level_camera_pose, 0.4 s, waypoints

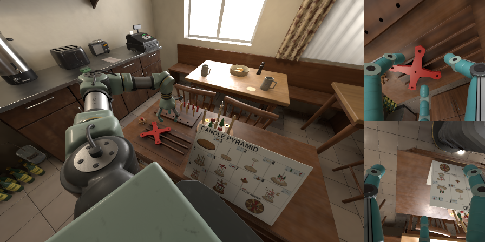R 417 277 19, 0 100 0, -67 0 74, 142, tips 0 -82 147, 71 41 147, -71 41 147. L -82 511 552, 0 100 0, 86 0 -51, 79, tips 0 48 147, 41 -23 147, -41 -23 146. Base. Head 48 44. Camera 668, 0 70 71, 100 0 0
R604569255500600500433500574142t500500500i500500500m500500500 L480628388500600500586500449079t500500500i500500500m500500500 B500500500 E500500

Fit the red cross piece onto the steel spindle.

L459648383500600500588500453079
